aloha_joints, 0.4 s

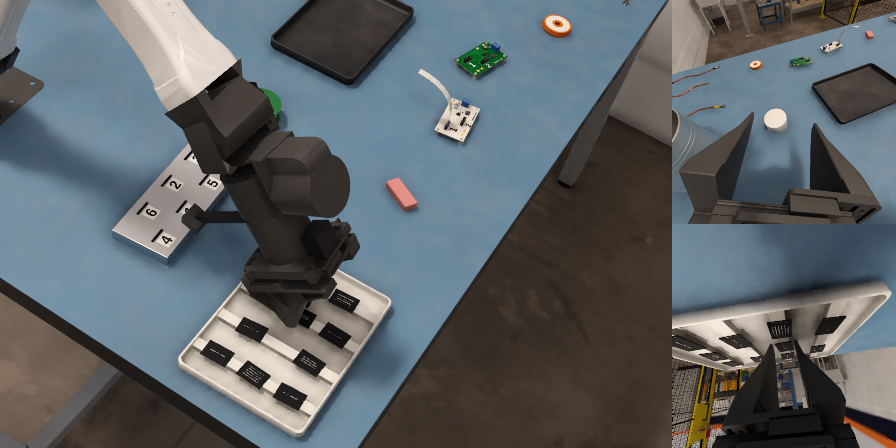R joints -5 25 102 18 86 -6, 525 -335 20, 57 2 -82, -3 100 0, 27. L joints -59 -37 164 29 29 97, 280 335 107, 85 -29 -45, -44 -85 -29, 75. Camera 743 -930 919, -20 61 -76, 87 47 15
[-1.026, -0.643, 2.870, 0.511, 0.507, 1.698, 1.00, -0.093, 0.434, 1.782, 0.317, 1.495, -0.103, 0.36]

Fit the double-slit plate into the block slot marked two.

[-1.026, -0.643, 2.870, 0.511, 0.507, 1.698, 1.00, -0.093, 0.436, 1.777, 0.316, 1.495, -0.103, 0.28]
